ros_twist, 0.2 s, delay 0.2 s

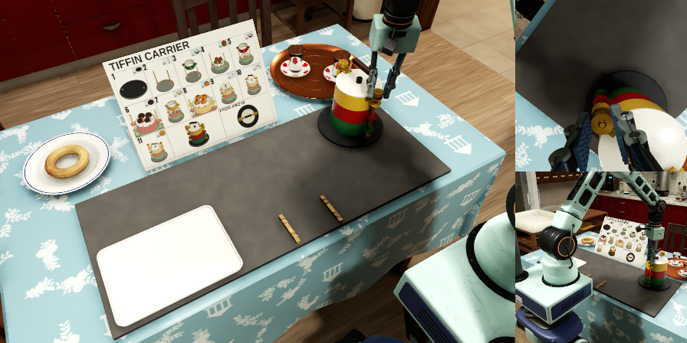R 523 -149 202, 0 0 -100, 55 83 0, 26. Base. Camera -47 483 829, 58 -29 -76, -47 -88 -2

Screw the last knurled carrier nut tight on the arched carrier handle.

twist: {linear: {x: -0.004, y: -0.004, z: 0.001}, angular: {x: -0.01, y: 0.00, z: 1.69}}
gripper: {position: 0.041}
cmd_vel: {linear: {x: 0.000, y: 0.000}, angular: {z: 0.00}}
